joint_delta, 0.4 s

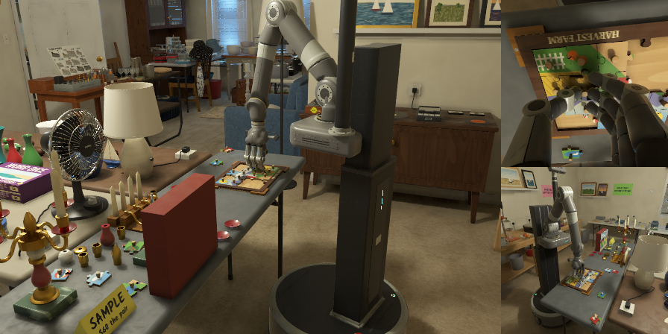R joints 6 38 4 131 -17 13 -91, 442 -12 51, 0 0 -100, -17 99 0, 8, tips 0 -16 175, 30 14 177, 0 15 178, -30 14 177. Torso joints 779. Base. Camera -743 1473 722, 60 -72 -34, -77 -63 -2

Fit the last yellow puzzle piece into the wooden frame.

R536504526499497502476492t500502499i500500500m500498499r500500500
